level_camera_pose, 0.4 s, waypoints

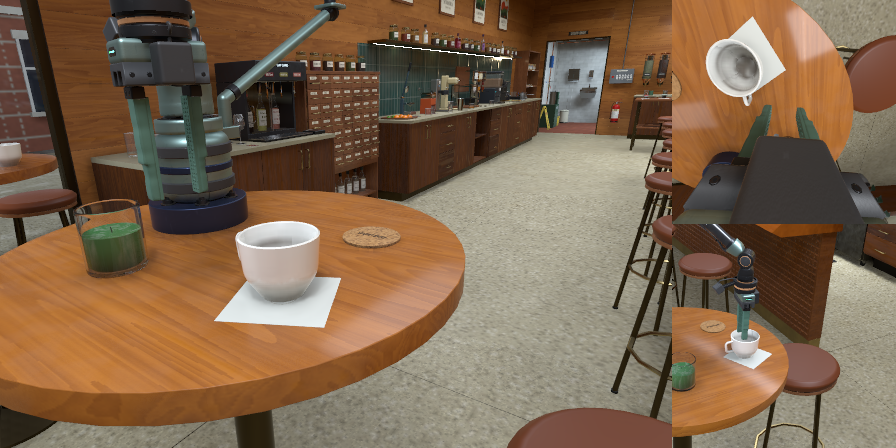R -168 92 438, 0 100 0, -74 0 -67, 36. Camera 235, -1 31 95, 100 3 0
R458523360500600500426500433036

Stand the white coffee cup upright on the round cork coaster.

R474534361500600501415500448036
